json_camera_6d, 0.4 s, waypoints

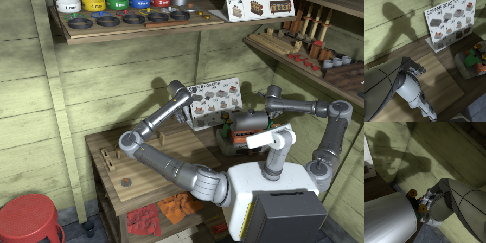R 553 -33 1797, -6 81 58, 73 -36 58, 18, tips 15 30 134, 26 65 135, 7 64 135, -11 47 60. L 32 -1 1599, 39 87 29, 33 16 -93, 104, tips 9 10 133, 25 -112 135, 7 -113 135, -11 -113 131. Base. Camera 1202, 7 -81 -58
{"right": {"position": [0.553, -0.033, 1.797], "rotation": [-0.683, -0.457, 0.569, 0.728, -0.361, 0.583], "gripper": 0.018, "thumb": [0.015, 0.030, 0.134], "index": [0.026, 0.065, 0.135], "middle": [0.007, 0.064, 0.135], "ring": [-0.011, 0.047, 0.060]}, "left": {"position": [0.032, -0.001, 1.599], "rotation": [0.860, -0.458, 0.223, 0.328, 0.162, -0.931], "gripper": 0.104, "thumb": [0.009, 0.010, 0.133], "index": [0.025, -0.112, 0.135], "middle": [0.007, -0.113, 0.135], "ring": [-0.011, -0.113, 0.131]}, "base": [0.000, 0.000, 0.000]}

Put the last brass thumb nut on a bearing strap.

{"right": {"position": [0.554, -0.032, 1.798], "rotation": [-0.683, -0.457, 0.570, 0.728, -0.360, 0.583], "gripper": 0.003, "thumb": [0.015, 0.044, 0.130], "index": [0.024, 0.056, 0.133], "middle": [0.007, 0.061, 0.134], "ring": [-0.011, 0.047, 0.060]}, "left": {"position": [0.170, -0.048, 1.621], "rotation": [0.706, -0.379, 0.598, 0.692, 0.192, -0.695], "gripper": 0.104, "thumb": [0.009, 0.010, 0.133], "index": [0.025, -0.112, 0.135], "middle": [0.007, -0.113, 0.135], "ring": [-0.011, -0.113, 0.131]}, "base": [0.000, 0.000, 0.000]}
